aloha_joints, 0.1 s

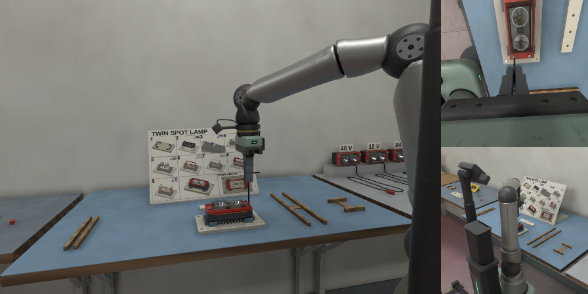R joints -34 4 11 102 -1 74 134, 343 295 140, 0 0 -100, 100 2 0, 4. Torso joints 279. Base. Camera -338 483 318, 98 -16 -13, -16 -99 -3
[-0.594, 0.078, 0.186, 1.774, -0.012, 1.293, 2.331, 0.03, 0.279, 0.000, 0.000, 0.000]

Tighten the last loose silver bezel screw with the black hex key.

[-0.609, 0.075, 0.172, 1.775, -0.015, 1.291, 2.695, 0.00, 0.279, 0.000, 0.000, 0.000]
